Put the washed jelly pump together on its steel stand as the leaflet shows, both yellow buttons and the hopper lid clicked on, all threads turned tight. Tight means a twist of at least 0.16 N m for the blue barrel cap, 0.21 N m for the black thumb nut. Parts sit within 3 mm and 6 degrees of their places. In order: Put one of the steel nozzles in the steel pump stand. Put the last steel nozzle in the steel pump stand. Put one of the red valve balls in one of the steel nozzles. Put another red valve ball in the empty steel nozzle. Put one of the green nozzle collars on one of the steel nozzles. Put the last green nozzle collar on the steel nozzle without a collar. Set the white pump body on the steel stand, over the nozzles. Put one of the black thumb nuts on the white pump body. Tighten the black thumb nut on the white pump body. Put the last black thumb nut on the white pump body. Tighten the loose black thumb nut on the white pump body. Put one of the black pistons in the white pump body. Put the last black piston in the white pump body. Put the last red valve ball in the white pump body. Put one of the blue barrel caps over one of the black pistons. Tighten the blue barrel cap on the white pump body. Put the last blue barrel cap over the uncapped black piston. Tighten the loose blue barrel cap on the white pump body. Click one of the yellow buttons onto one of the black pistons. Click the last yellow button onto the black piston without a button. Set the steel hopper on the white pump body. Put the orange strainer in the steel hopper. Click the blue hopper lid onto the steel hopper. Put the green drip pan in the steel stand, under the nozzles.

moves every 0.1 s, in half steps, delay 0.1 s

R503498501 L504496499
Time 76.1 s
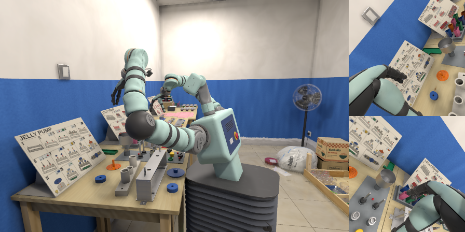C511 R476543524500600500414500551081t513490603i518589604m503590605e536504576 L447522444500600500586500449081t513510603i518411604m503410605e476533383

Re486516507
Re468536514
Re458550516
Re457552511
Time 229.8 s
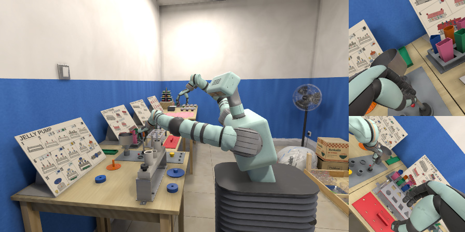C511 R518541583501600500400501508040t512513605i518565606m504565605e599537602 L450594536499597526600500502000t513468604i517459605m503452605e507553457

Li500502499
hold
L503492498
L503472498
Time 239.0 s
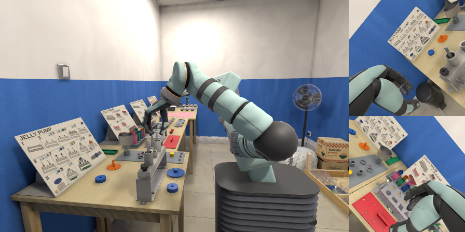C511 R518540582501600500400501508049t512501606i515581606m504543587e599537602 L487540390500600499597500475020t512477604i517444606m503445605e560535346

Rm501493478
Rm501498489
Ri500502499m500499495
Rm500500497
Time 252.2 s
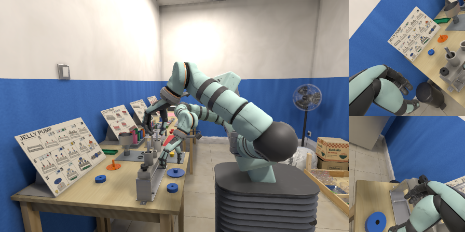C511 R498594431500600500414500448060t513504604i518576605m503576605e515547519 L487540390500600500597500475020t512477604i517444606m503445605e560535346

R503574501
R504552502
R504526502
hold
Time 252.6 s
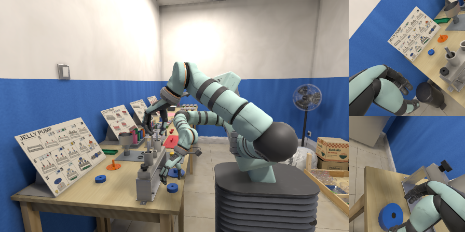C511 R498609431500600500414500448060t513503604i518576605m503576605e514555518 L487540390500600500597500475020t512477604i517444606m503445605e560535346

hold
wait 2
R501496502
R501494502
hold
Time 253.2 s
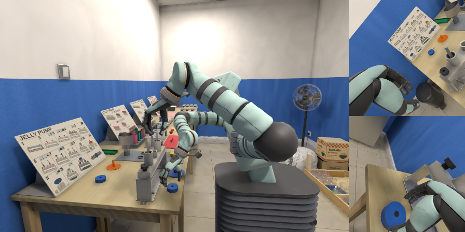C511 R498609431500600500414500448060t513503604i518576605m503576605e514555518 L487540390500600500597500475020t512477604i517444606m503445605e560535346

hold
hold
R502510503
R502524503t500503500i500498500m500497500
R504526502m500499500
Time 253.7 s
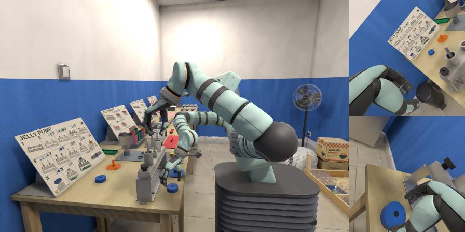C511 R498611431500600500414500448060t513504604i518576605m503576605e514557518 L487540390500600500597500475020t512477604i517444606m503445605e560535346

R503522501t500508500i500495500m500498500
R501510502t500501500i500499500
Rt500506500i500496500m500497500
Rt500498500i501500500m500499500
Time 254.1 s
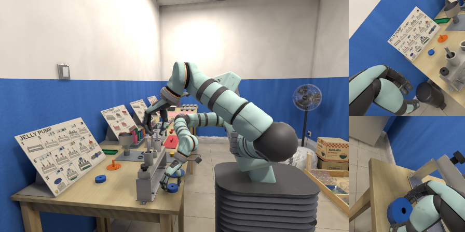C511 R498615431500600500414500448052t513508605i518572605m503573605e514559518 L487540390500600500597500475020t512477604i517444606m503445605e560535346

Rt500502500i500498500m500498500
R503498501t500504500i500495500m500495500
hold
Rt500499500i500501500m500495500
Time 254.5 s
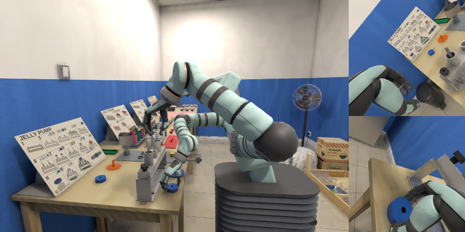C511 R498615431500600500414500448047t512510605i518570605m503569605e514559518 L487540390500600500597500475020t512477604i517444606m503445605e560535346

Ri500501500m500495500
Rt500504500i500498500m500499500
Rt501511499i500493499m500499499
Rt501516498i500490499m500498499
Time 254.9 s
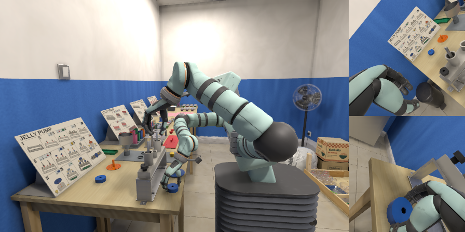C511 R498615431500600500414500448046t513509605i518569605m503567605e514559518 L487540390500600500597500475020t512477604i517444606m503445605e560535346

Rm500496499
Rt501515498i499491499m500495499
hold
hold
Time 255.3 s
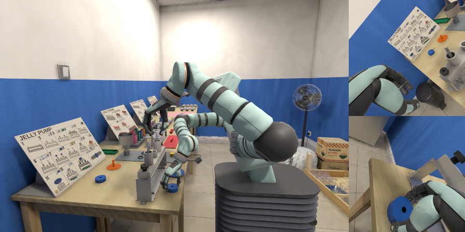C511 R498615431500600500414500448044t513512604i518568605m503567605e514559518 L487540390500600500597500475020t512477604i517444606m503445605e560535346

R502474503
R502448503500498500500
R501422504
R498402508500498500500
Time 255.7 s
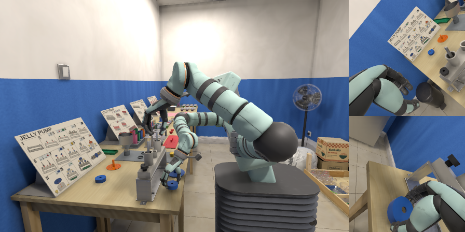C511 R498608432500600500415500448044t513512604i517568605m503567605e514553519 L487540390500600500597500475020t512477604i517444606m503445605e560535346

R495386518500494500500
R492376524500490500500
R485374536500486500500
R478376550500482500500
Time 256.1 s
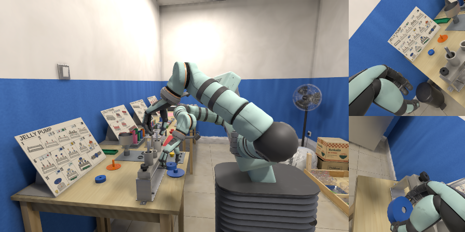C511 R496583436500600500418500443044t513512604i517568605m503567605e516539526 L487540390500600500597500475020t512477604i517444606m503445605e560535346

R472388566500476500500
R466400580500470500500
R458416592502466499500
R454432597502464499500t500514498
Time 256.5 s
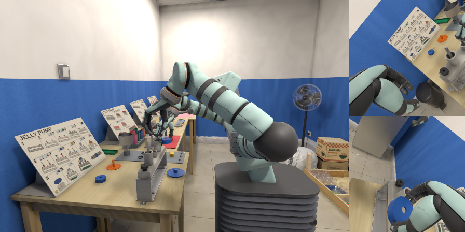C511 R489560451500600499431499428044t513512604i517568605m503567605e517535541 L487540390500600500597500475020t512477604i517444606m503445605e560535345

R456456593500466500500
R462480585500470500500
R477508556500480500500
R490528525502490499500
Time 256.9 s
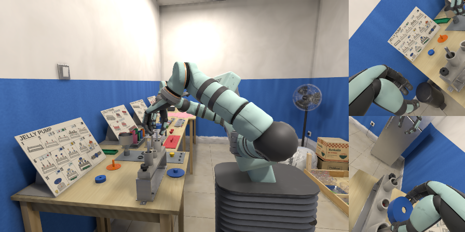C511 R480553469500600499450499413044t512512604i517568605m503567605e518541551 L487540390500600500597500475020t512477604i517444606m503445605e560535345

R498522508
hold
hold
hold
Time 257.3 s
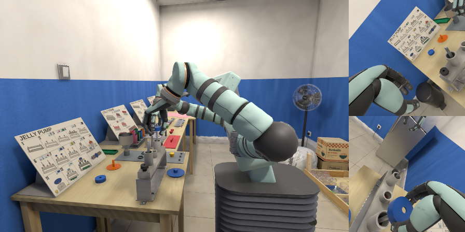C511 R479557471500600500452500412044t512512604i517568605m503567605e518543552 L487540390500600500597500475020t512477604i517444606m503445605e560535345

hold
hold
R503508501502500503500
R504518502
R502524503503500501500
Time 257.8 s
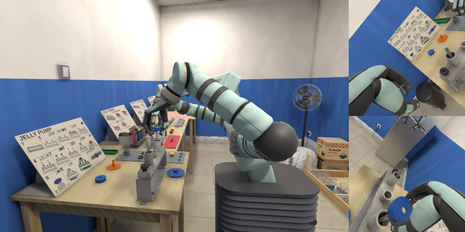C511 R479558471499600501452500412044t512512604i517568605m503567605e518544552 L487540390500600500597500475020t512477604i517444606m503445605e560535345

R502526503
R504536502
R504544502
R504538502e496538505
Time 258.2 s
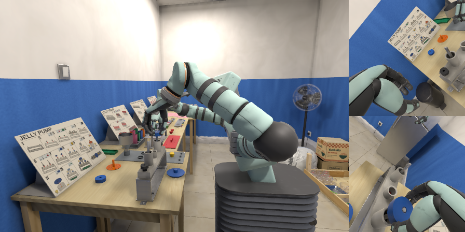C511 R479566471499600502452501412044t512512604i517568605m503567605e517549554 L487540390500600500597500475020t512477604i517444606m503445605e560535345

R504528502
R503514501
R503502501
hold
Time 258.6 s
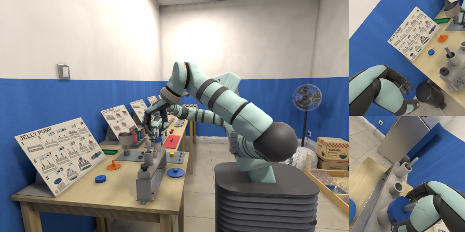C511 R479571471499600502452501412044t512511604i517568605m503567605e517553554 L487540390500600500597500475020t512477604i517444606m503445605e560535345

hold
Rt500511499i500493500m501496500
Rt500504500i500498500m500499500
Rt500499500i500501500m500501500
Rt500499500i500501500m500501500
Rt500498500i500502500m500502500
Rt500498500i500502500m500503500
Rt500494500i500505500m500506500
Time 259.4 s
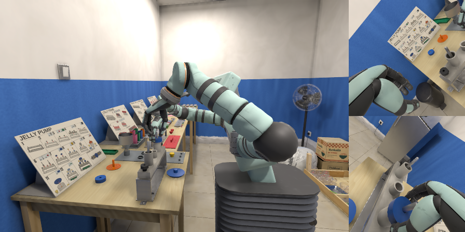C511 R479572471499600502452501412049t512509605i518571605m503570605e517553554 L487540390500600500597500475020t512477604i517444606m503445605e560535346

Rt500491500i500508500m500509500
hold
Rt501496500
hold
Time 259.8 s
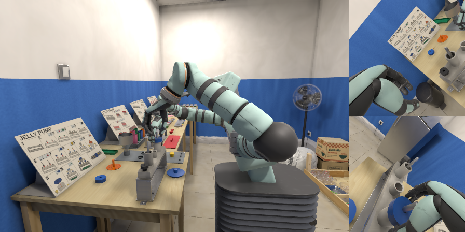C511 R479572471499600502452501412065t512500605i518578605m503578605e517553554 L487540390500600500597500475020t512477604i517444606m503445605e560535345

R501496497498500501500
R499496491496500501500
R502498475
R510498460
R511496459
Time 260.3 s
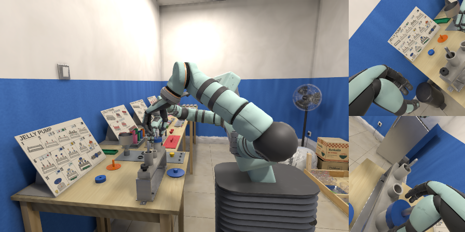C511 R479572467499600500452500412070t512496604i518579605m503578605e516553550 L487540390500600499597500475020t512477604i517444606m503445605e560535345

R508496461t501506501
R496498464t498508501
R486498471t496510501
R477498479500500500500t494510501
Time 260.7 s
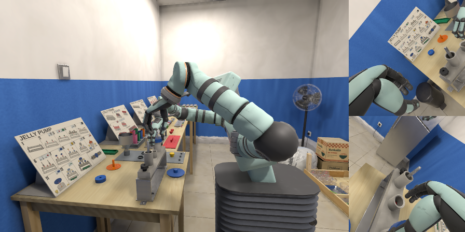C511 R480572459499600500452500412070t518496604i518579605m503578605e514552544 L487540390500600500597500475020t512477604i517444606m503445605e560535345

R471498488t493508500
R467498500t491505500
R468498509t491501500
R472498519t492497499
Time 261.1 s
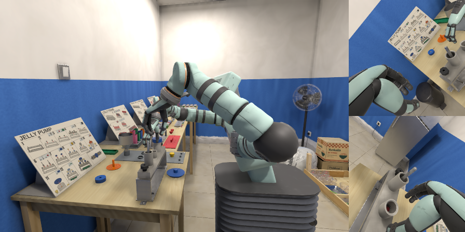C511 R473572456500600500452500412059t514507605i518579605m503578605e514552539 L487541389500600500597500475020t512477604i517444606m503445605e559535346

R479498526t496496499
R489498531t497494499 L504496502
R497496535t499493500
R507496536t501492500
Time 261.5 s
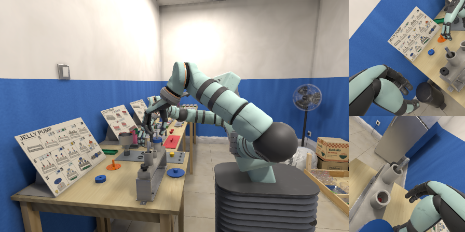C511 R469572461500600500452500412060t508506604i518579605m503578605e514553542 L487541390500600500597500475020t512477604i517444606m503445605e560535346

R518496531t503492500
R528498525t504493499
R533498517t506494499
R535496506t507496500
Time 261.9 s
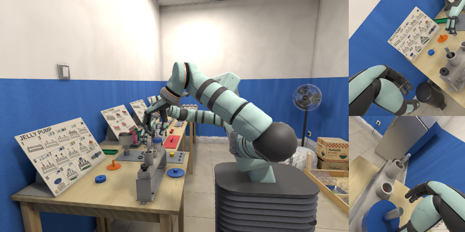C511 R472572468499600500452500412067t507499604i518579605m503578605e515554549 L487541390500600500597500475020t512477604i517444606m503445605e560535346

R536496496t508498500
R533496485t508501501
R528498477t507504501
R518498469t505506501
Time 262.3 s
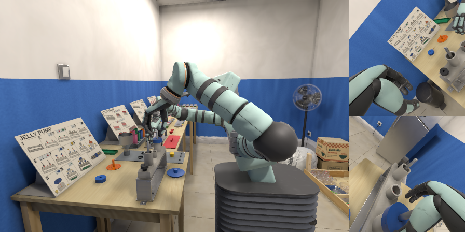C511 R479572466499600500452500412073t513493603i518579605m503578605e516553550 L487540390500600500597500475020t512477604i517444606m503445605e560535345

R507496467t503507501
R495498467t500507501
R487498473t498507501
R480498480t496507501
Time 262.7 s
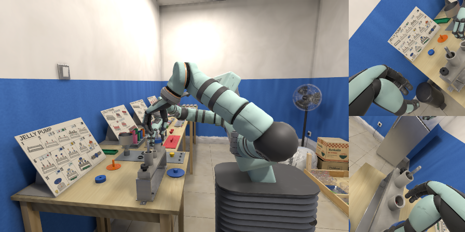C511 R479572459500600500452500412069t519497604i518579605m503578605e514552544 L487540390500600500597500475020t512477604i517444606m503445605e560535346

R472498487t494507501
R467498497t492505500
R467498507t490502500
R472498519t491499499
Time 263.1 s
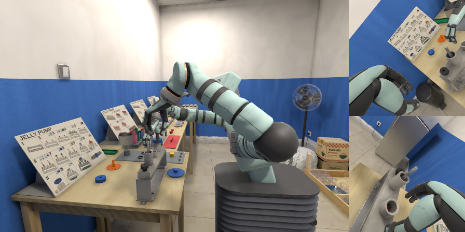C511 R473572456500600500452500412060t517506605i518579605m503578605e514552539 L487541389500600500597500475020t512477604i517444606m503445605e559535346

R480498528t493496499
R489498534t495494499
R497498535t497493499
R509498535t499492499
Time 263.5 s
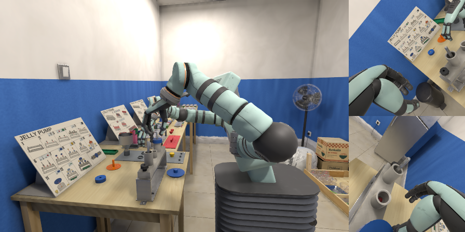C511 R468573461500600500452500412060t508506604i518579605m503578605e514553542 L487541390500600500597500475020t512477604i517444606m503445605e560535346

R516498532t502491500
R526496526t504492500
R533496517t505494500
R535498506t507496500
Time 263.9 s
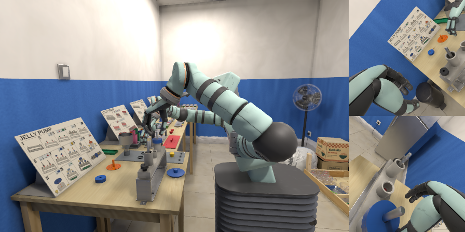C511 R472573467499600500452500412068t507498604i518579605m503578605e515554549 L487541390500600500597500475020t512477604i517444606m503445605e560535345

R536498496t508499500
R532496486t508502501
R528496477t507504501
R518498469t506506501
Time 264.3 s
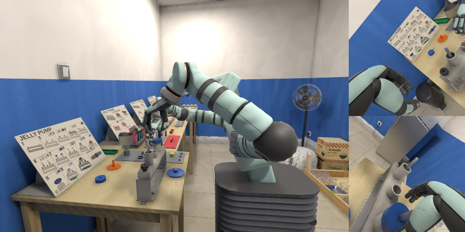C511 R479573466499600500452500412073t512493603i518579605m503578605e516553550 L487540390500600500597500475020t512477604i517444606m503445605e560535346

R509498466t503508501
R498498468t500508501
R486498471t498508501
R479498478t496508501
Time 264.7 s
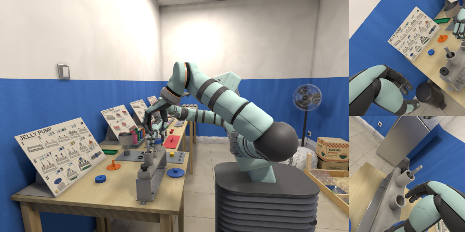C511 R480573459500600500452500412069t519497604i518579605m503578605e514552544 L487541390500600500597500475020t512477604i517444606m503445605e560535345

R472498487t494507501
R468498499t492504500
R469498508t491501500
R472498519t492498499
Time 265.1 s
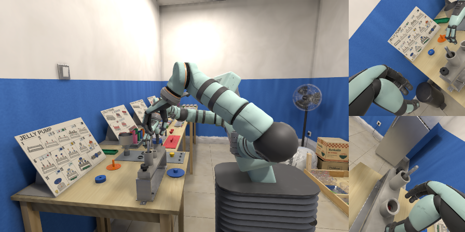C511 R473573456500600500452500412060t517506605i518579605m503578605e514553539 L487541389500600500597500475020t512477604i517444606m503445605e559535345

R477496527t493496499
R486496533t495494499
R497498535t497492499
R509498535t499491499
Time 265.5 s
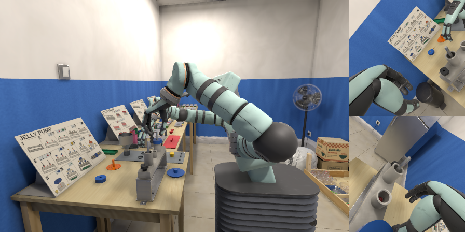C511 R468573461500600500452500412060t509506604i518579605m503578605e514554543 L487541390500600500597500475020t512477604i517444606m503445605e560535346

R517498534t502491499
R526496526t504493500
R533496517t505494500
R535498506t507496500
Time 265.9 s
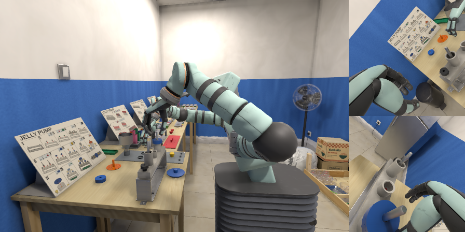C511 R472574467499600500452500412068t507498604i518579605m503578605e515554550 L487541390500600500597500475020t512477604i517444606m503445605e560535346

R536498496t508499500
R533496485t508502501
R528496477t507504501
R518496469t506506501
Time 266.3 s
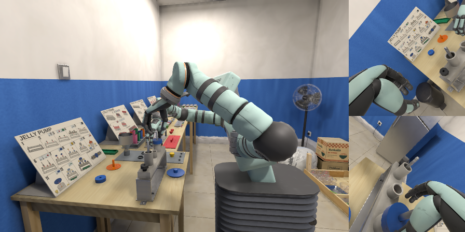C511 R479574466499600500452500412073t511493603i518579605m503578605e516554550 L487540390500600499597500475020t512477604i517444606m503445605e560535346

R509496463t507508501
R500496460t507511502
R489498462t503512501
R489498479t498510501
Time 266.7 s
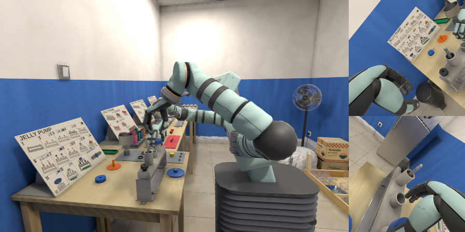C511 R480574459500600500452500412069t519497604i518579605m503578605e514553544 L487540390500600499597500475020t512477604i517444606m503445605e560535345

Rt496507501
R503496505t496501500
Rt495499500
R502496499t494497500
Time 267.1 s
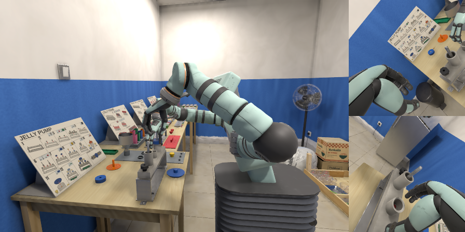C511 R479574458499600500452500412060t518505605i518579605m503578605e514553543 L487540390500600499597500475020t512477604i517444606m503445605e560535345

R496498486t493495499
R495498477t493495499
R517496501t493496499
R541496533t498498500
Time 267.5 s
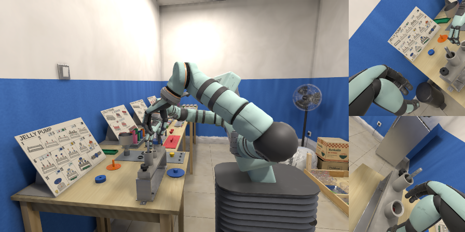C511 R478574454500600500452500412065t511501604i518579605m503578605e514552542 L487541390500600500597500475020t512477604i517444606m503445605e560535346

R534496559t501499500
R512496569500496500500t502503500i500497500m500497500
R495498554499480498500t502504500m500498500
R488498532501464497500t502514500i500491500m501495500
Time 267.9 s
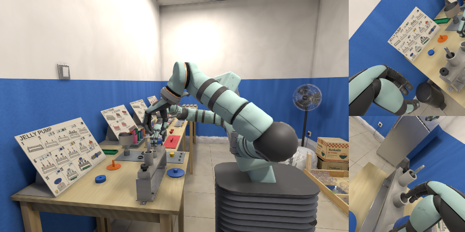C511 R483574466499600500455499411063t512502604i518577605m503577605e516555553 L487540390500600500597500475020t512477604i517444606m503445605e560535346

R485498522502458499500t502525498i500484499m501491499
R488498518500460500500t500503500i500498500m500499500
R492496513500476500500t497509499i500498500m500498500
R494498506t495517498i500492500m500496500
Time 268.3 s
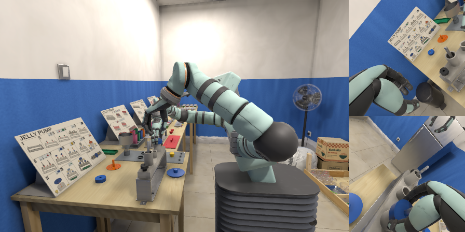C511 R480574471500600500482499402048t518510605i518569605m504572605e516558552 L487540390500600500597500475020t512477604i517444606m503445605e560535345

R499498503500498500500t499525495i499483498m500492499
R501498502501504502500
R500498500501526502500t500529492i499478495m500489498
R498498501500548500500e504492514
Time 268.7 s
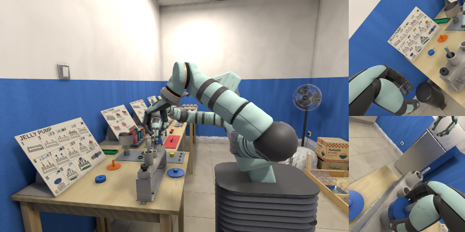C511 R480574471500600500480500402044t516512605i518568606m504569605e516557553 L487540390500600500597500475020t512477604i517444606m503445605e560535346

R498498501500558500500t502530491
R499498503500562500500t506531491
R499498503498564501500
R499496503499560503500t512531491
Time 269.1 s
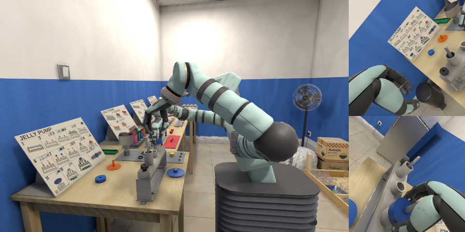C511 R480574471500600500442500419042t508512604i521566605m504568605e517551556 L487540390500600500597500475020t512477604i517444606m503445605e559535345

R498496504501538502500t516532491
R499496503500516500500t520532491
Rt522532490i495480495m499490498
hold
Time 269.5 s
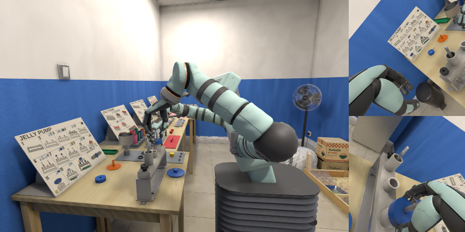C511 R480574471500600500427500432042t504512604i522565605m504568605e518548555 L487541390500600500597500475020t512477604i517444606m503445605e559535346

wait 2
Rt513517498i497489498m499495499
Rt500501500i501500500m501500500
Rt500499500i500501500m500501500
Rt501499500i500502500m500502500
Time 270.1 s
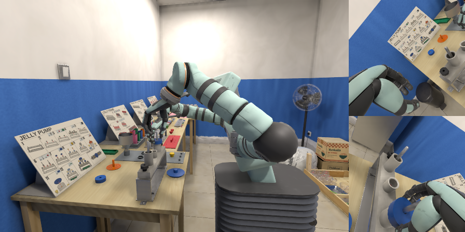C511 R479574471500600500426500433045t503511604i522567605m505569605e518548555 L487541390500600500597500475020t512477604i517444606m503445605e560535346

Rt501498500i499502500m500502500
Rt501498500i500502500m500503500
Rt505490500i498508500m500508500
Rt506493500i497508500m499507500
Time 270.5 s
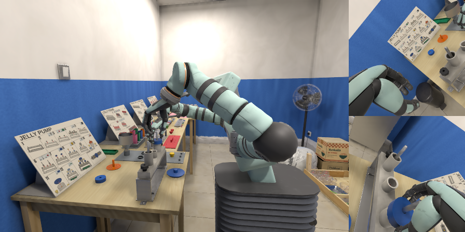C511 R479574471500600500425500434053t505507604i522571605m504573605e518548555 L487540390500600500597500475020t512477604i517444606m503445605e560535346

Rt506496501i497505500m499503500
Rt505500501i498500500m499499500
Rt503501501
Rt502501500i499499500
